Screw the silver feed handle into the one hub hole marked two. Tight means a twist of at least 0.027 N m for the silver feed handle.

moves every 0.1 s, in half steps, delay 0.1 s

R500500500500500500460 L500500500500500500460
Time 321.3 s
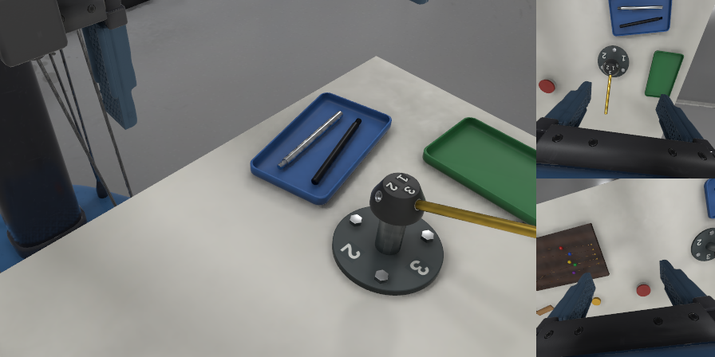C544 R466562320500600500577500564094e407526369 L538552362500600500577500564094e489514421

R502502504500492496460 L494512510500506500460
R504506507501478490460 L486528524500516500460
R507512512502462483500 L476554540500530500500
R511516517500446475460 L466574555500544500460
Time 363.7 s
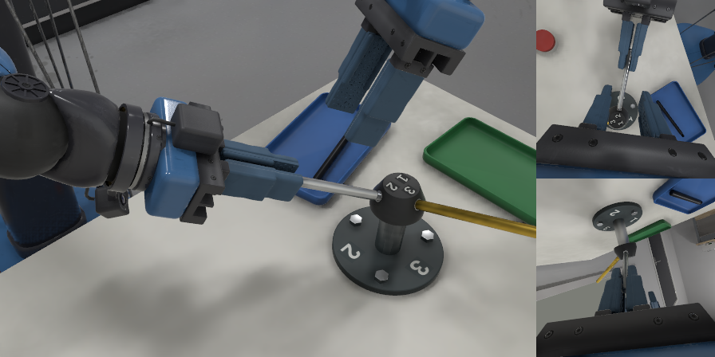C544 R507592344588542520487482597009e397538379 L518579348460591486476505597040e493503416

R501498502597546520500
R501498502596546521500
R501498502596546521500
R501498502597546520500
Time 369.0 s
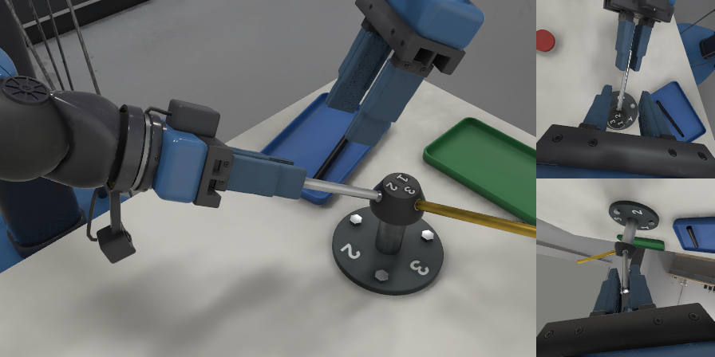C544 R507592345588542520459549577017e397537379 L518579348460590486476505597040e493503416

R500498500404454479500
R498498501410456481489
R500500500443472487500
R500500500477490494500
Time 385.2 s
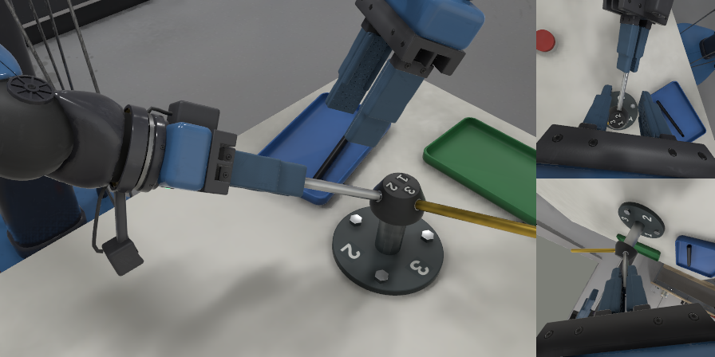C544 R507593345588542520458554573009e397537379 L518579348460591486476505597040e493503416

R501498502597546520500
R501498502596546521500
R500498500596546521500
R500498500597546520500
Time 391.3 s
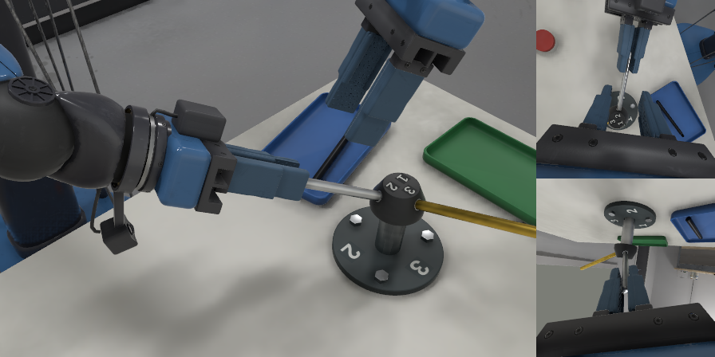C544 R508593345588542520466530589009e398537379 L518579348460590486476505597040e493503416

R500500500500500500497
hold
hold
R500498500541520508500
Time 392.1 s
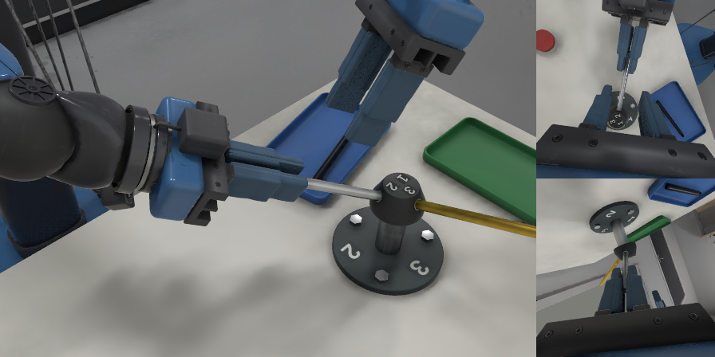C544 R508593345588542520491474596009e398537379 L518579348460590486476505597040e493503416

R499500503590544519500
R499500503593544520500
R499498503593544520500
R499498503592544519500
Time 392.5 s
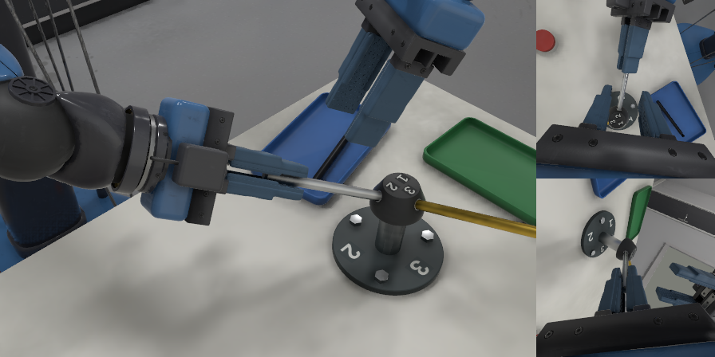C544 R508593345588542520527419553009e398537379 L518579348460591486476505597040e493503416

R499498503592544519500
R499498503593542520500
R499498503593542520500
R499498503590544519500
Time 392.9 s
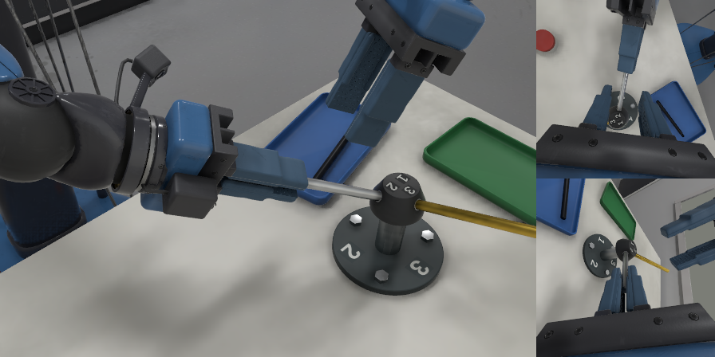C544 R508593345588542520546414478009e398537379 L518579348460590486476505597040e493503416

R499498503590544519500
R499498503593544520500
R499498503593544520500
R501496502592544519500
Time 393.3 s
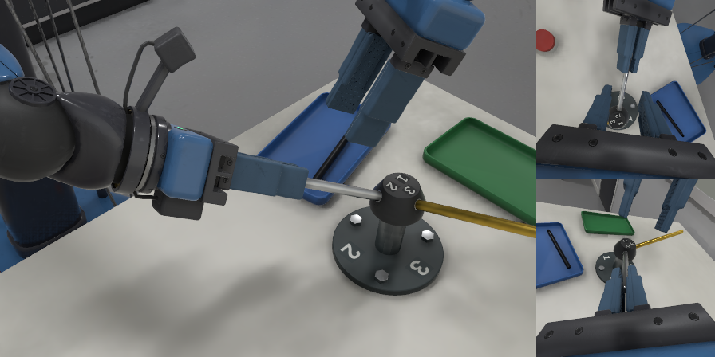C544 R508593345588542520538460417009e398537379 L518579348460590486476505597040e493503416

R501496502592544519500
R501496502593544520500
R501498502593544520500
R501498502590544519500
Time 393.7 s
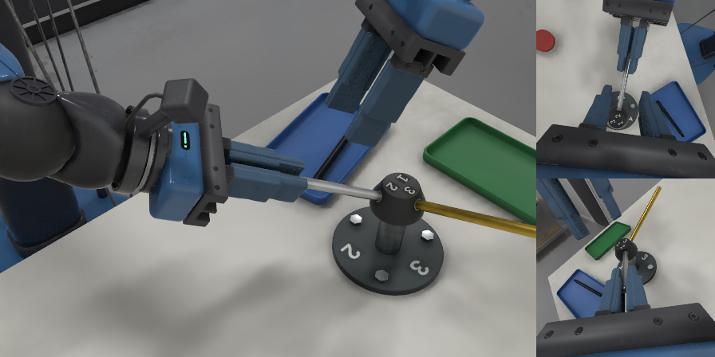C544 R508593345588542520507530405010e398537379 L518579348460591486476505597040e493503416

R498498501592544519505
R499500503593544520500
R499500503586540520520
R499500503555526513500
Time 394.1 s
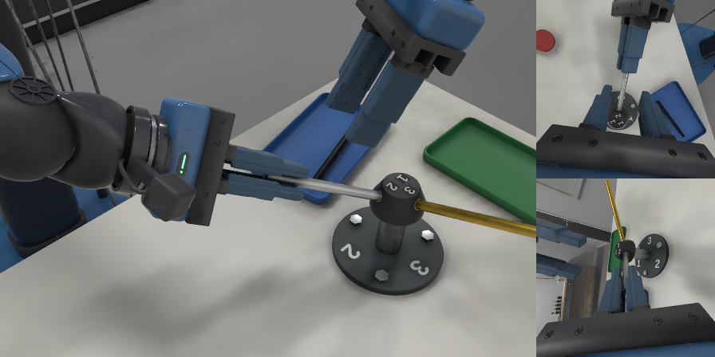C544 R508593344588542520472581449010e398537379 L519579348460590486476505597040e493503416

R499498503523510506500
hold
hold
hold
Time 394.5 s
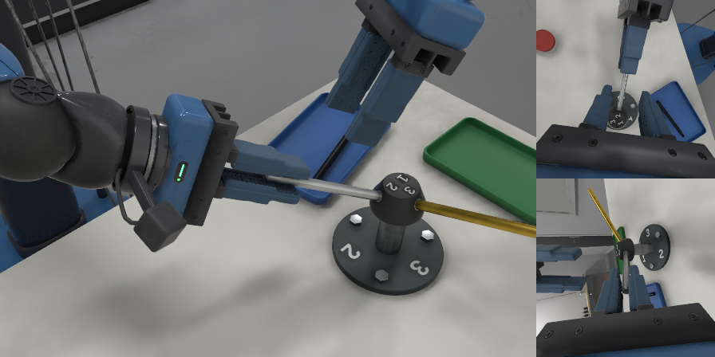C544 R508593345588542520466588467022e398537379 L519579348460590486476505597040e493503416

hold
hold
hold
hold
R500500500
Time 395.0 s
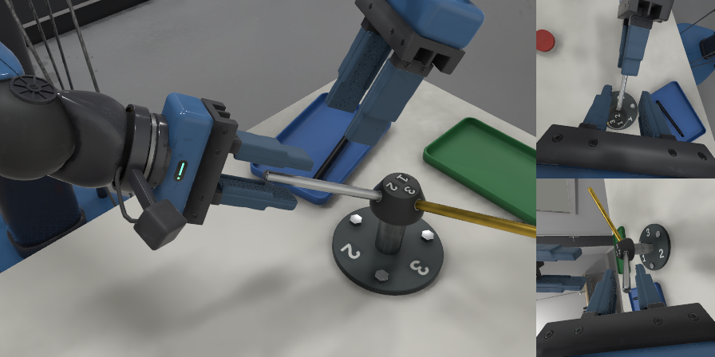C544 R508593345588542520466588466030e398537379 L518579348460591486476505597040e493503416

R490494499497500499500
R470486496495498498500
R446476488492496498500
R424462482486494496500
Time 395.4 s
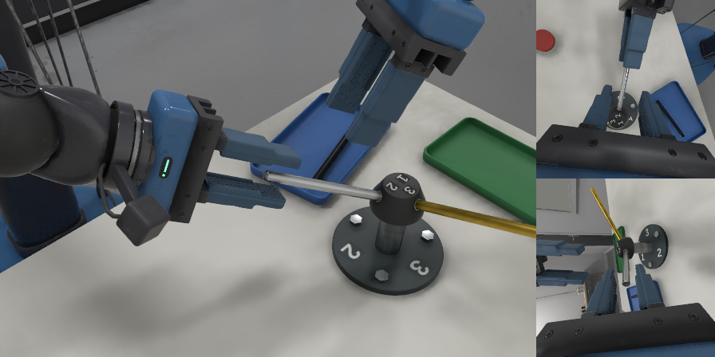C544 R504591344588542520466587463030e395539380 L519579348460590486476505597040e493503416

R423462485485492497500
R439470488489494497500
R462482493494496497500
R486492499
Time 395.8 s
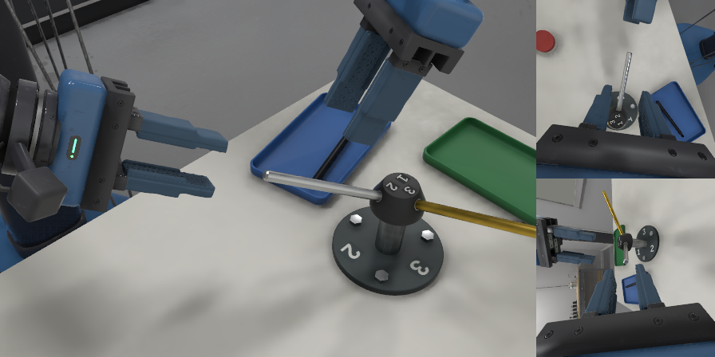C544 R489584341589542520470584454030e383545385 L518579348460591486476505597040e493503416

R500498500
hold
hold
hold
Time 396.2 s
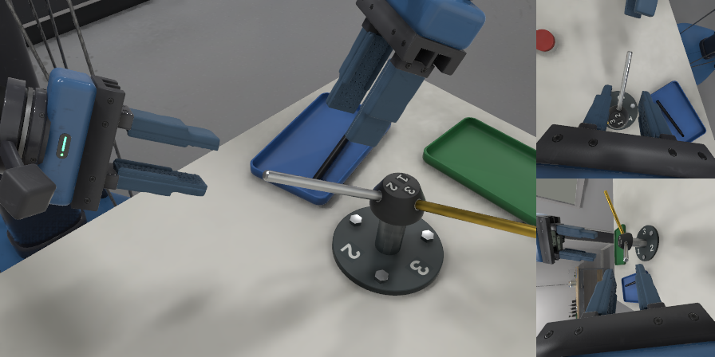C544 R488584341589542520471584453030e381546386 L519579348460590486476505597040e493503416

hold
hold
hold
hold
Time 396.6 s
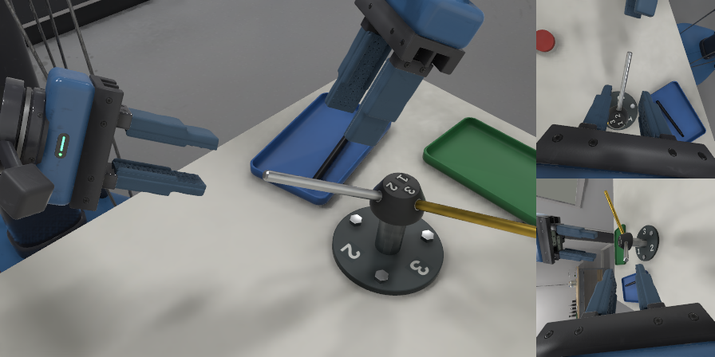C544 R488583340589542520471584453030e381546386 L518579348460591486476505597040e493503416

hold
hold
hold
hold
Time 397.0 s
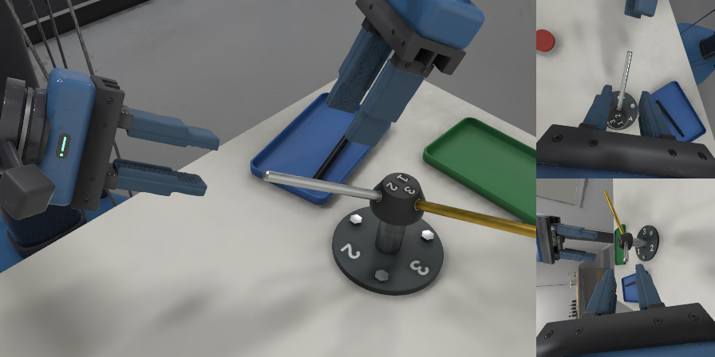C544 R488583340589542520471584453030e381546386 L519579348460590486476505597040e493503416

hold
hold
hold
hold
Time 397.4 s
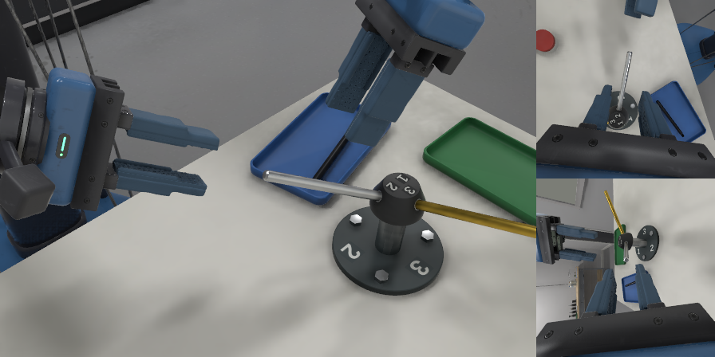C544 R488583340589542520471584453030e381546386 L518579348460590486476505597040e493503416

done
